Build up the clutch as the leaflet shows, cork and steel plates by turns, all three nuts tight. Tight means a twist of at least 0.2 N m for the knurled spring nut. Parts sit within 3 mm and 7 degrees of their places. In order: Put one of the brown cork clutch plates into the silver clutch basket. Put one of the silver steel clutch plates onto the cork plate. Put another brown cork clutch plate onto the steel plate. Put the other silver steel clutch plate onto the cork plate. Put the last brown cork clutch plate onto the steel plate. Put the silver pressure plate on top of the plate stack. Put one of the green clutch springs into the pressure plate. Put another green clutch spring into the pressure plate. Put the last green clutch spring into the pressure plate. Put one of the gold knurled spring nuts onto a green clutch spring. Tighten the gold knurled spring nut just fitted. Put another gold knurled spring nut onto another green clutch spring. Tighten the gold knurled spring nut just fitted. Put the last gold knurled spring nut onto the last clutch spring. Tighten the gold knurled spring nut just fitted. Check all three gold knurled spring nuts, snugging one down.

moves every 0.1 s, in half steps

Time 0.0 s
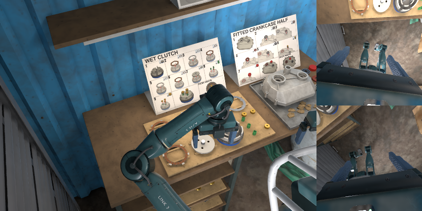C547 R623707397500600500599500511110e687686379 L537702393500600501599499512110e477681360

hold
B504500503
B514502511
B528504521
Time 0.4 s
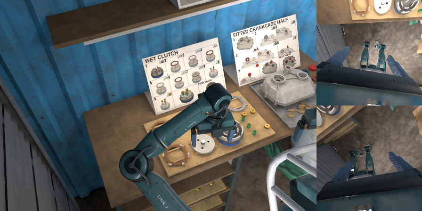C547 R621707401499600500599501514110e686686382 L534701394500600501599500514110e476681361

B541506531
B551507539
B557508544
B560509546
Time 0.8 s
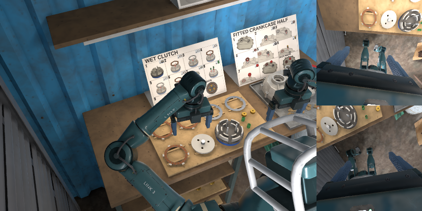C547 R602707427500600500597500525110e670686413 L517702410500600501597500526110e464681369

B560509546
B556509544
B548507537
B538506529
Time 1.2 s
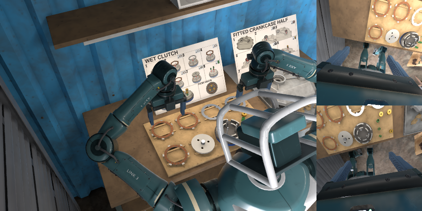C547 R579707451500600500593500537110e648686446 L497702423500600501593499538110e449681376

B526504520
B511501509
hold
hold
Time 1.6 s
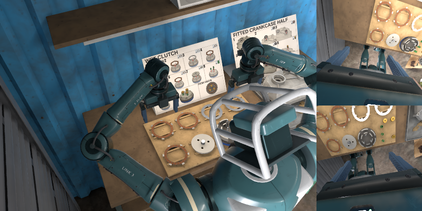C547 R574707455500600500592500539110e641686455 L493702426500600501592499540110e445681378

hold
hold
hold
hold
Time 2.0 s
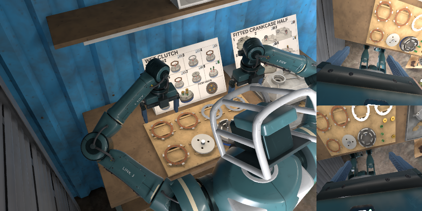C547 R575707455500600500592500539110e641686455 L493702425500600501592500540110e445681378

R489514508500500500460e497496500 L482500483e489494476
R474530519500498500460e493490500 L460500467e475490447
R462546529500498500460e487484500 L441500452e467486420
R455560537500498500460e481484502 L430500440e467484400
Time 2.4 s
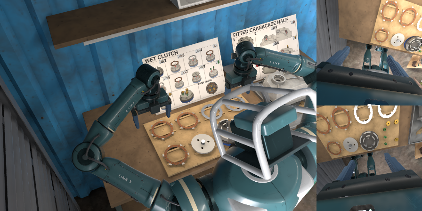C547 R568715459500600499592500540082e640684455 L483702418500600501592500540110e440679367

R453570541500498500460e472500509 L421498432e470488387
R450574540503498500460e463518518 L421498432e478498391
R449578541503498500460e457528520 L422500434e484508399
R449578541501498502468e454530519 L428500439e487520420
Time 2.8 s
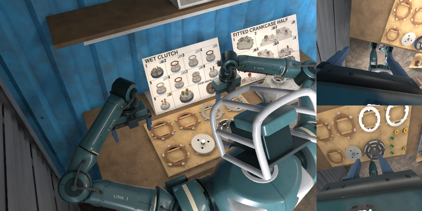C547 R559729467500600500591500542051e632687458 L468702405500600502592500540110e435679344

R449578541 L444500452e490524440
R449580541 L459500466e496514458
R449580541500498500500 L480500483500500500500e500504477
R447580540 L494500495
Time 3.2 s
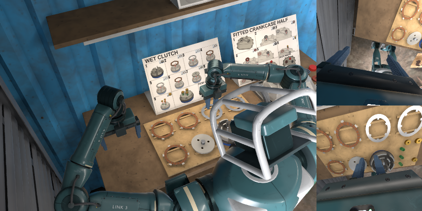C547 R548746476500600499591500542028e621694462 L459702397500600502592499540110e434682334

R447580540501498502500e444550509
R449580541
R453576538 L500500500
R457570533503498500500
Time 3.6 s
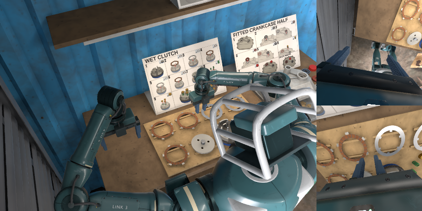C547 R537762484500600499590500543028e608703463 L459702397500600502592499540110e434682334

R467554525
R478538517
R489522508
R497508502
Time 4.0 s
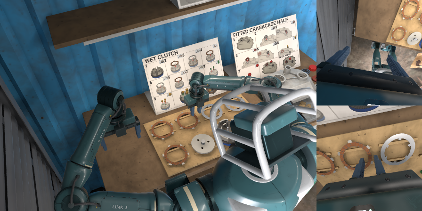C547 R532771488500600500590500544028e601708462 L459702397500600502592499540110e434682334

R500502500
hold
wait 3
R502508499
R503518500497502500500
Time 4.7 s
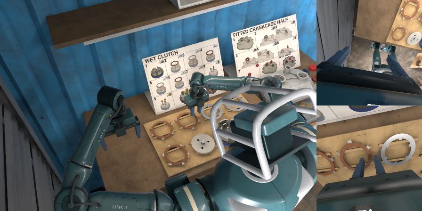C547 R532772488500600500590500544028e602708462 L459702397500600502592499540110e434682334

R503526500
R500528500
R500526500
R500520500
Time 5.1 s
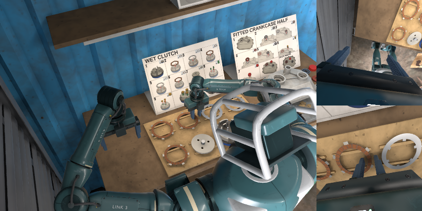C547 R533778488500600499590500543028e601711462 L459702397500600502592499540110e434682334

R500510500
hold
hold
R500500500500500500472
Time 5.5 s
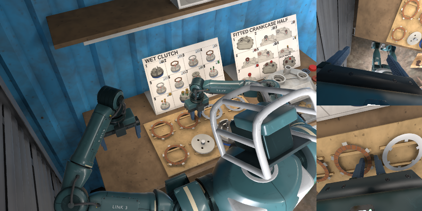C547 R533779488500600499590500543028e601712462 L459702397500600502592499540110e434682334

hold
hold
hold
hold
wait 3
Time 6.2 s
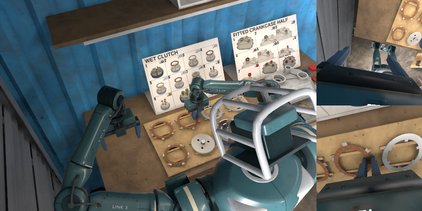C547 R533779488500600499590500543012e601712462 L459702397500600502592499540110e434682334

R502476499502498499500
R509450496502494499500
R529432488502488499500
R551426479503482498500
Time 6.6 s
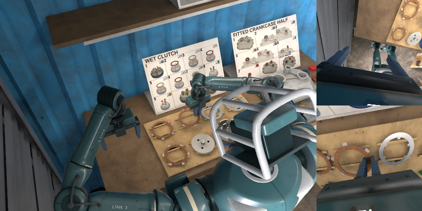C547 R535770487501600501588499547012e605707462 L459702397500600502592499540110e434682334

R570428470503478498500
R583436464502476496500
R593446460504476495500
R596454458502476493500
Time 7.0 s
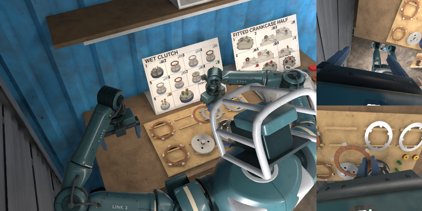C547 R552756480502600505579495562012e624700462 L459702397500600502592499540110e434682334

R596466458502474493500
R593478460502474493500
R579496465501478494500
R558510474501482494500
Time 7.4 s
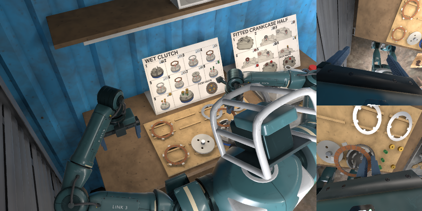C547 R571751471505600508566491575012e642698457 L459702397500600502592499540110e434682334

R534524485502486496500
R515528494500492497500
R504522499
R500510500
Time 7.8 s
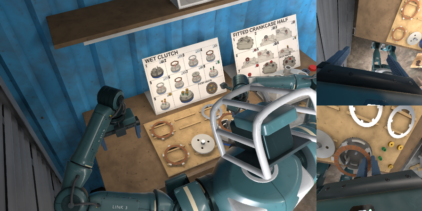C547 R576756469507599509560489579012e646700455 L459702397500600502592499540110e434682334

Re502492499
R500500500
hold
hold
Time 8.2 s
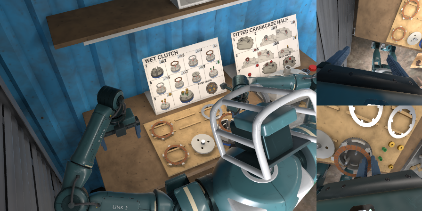C547 R576756469507599509560489579012e646699455 L459702397500600502592499540110e434682334

hold
R502506499
R505514496500502500500
R503526498
R502536499
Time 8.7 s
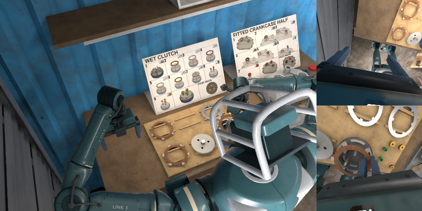C547 R577759469507599509561489578012e647700455 L459702397500600502592499540110e434682334

R500534500
R500526500
R500522500
R500518500
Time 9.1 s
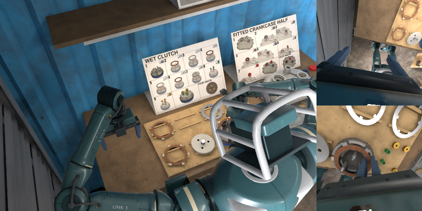C547 R577766469507599509561489578012e647703455 L459702397500600502592499540110e434682334

R500510500
R500504500
hold
hold
R500500500498500501514
